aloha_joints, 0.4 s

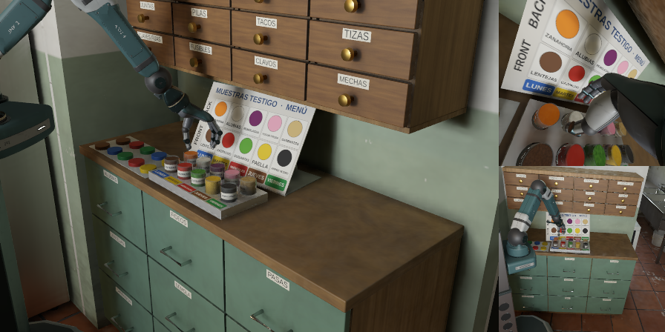R joints -35 37 109 -4 0, 526 341 955, 1 0 -100, 82 57 1, 57, tips 15 11 124, 21 83 126, 4 83 125. Torso joints 707. Base. Camera 1117 -1047 1500, -28 88 -38, 95 30 0
[-0.606, 0.652, 1.907, -0.072, -0.006, 0.59, 0.015, 0.011, 0.124, 0.021, 0.083, 0.126, 0.004, 0.083, 0.125, 0.707, 0.000, 0.000, 0.000]

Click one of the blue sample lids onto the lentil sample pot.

[-0.784, 0.647, 2.018, -0.173, 0.002, 0.60, 0.015, 0.010, 0.124, 0.021, 0.083, 0.126, 0.004, 0.083, 0.125, 0.707, 0.000, 0.000, 0.000]
